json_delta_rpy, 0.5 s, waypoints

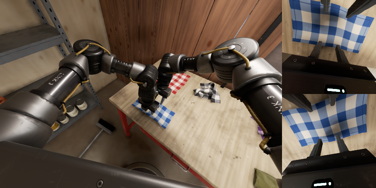R 559 -20 871, -12 7 -99, 49 87 0, 46. L 473 29 871, 12 -7 -99, -49 -87 0, 46. Base. Camera 125 14 1445, 63 12 -77, 18 -98 0

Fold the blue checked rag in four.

{"right": {"position": {"x": 3.8, "y": 1.7, "z": -29.2}, "rotation": {"roll": 0.1, "pitch": 0.2, "yaw": 2.0}}, "left": {"position": {"x": 5.0, "y": -2.5, "z": -30.1}, "rotation": {"roll": 0.1, "pitch": 0.1, "yaw": 1.7}}}
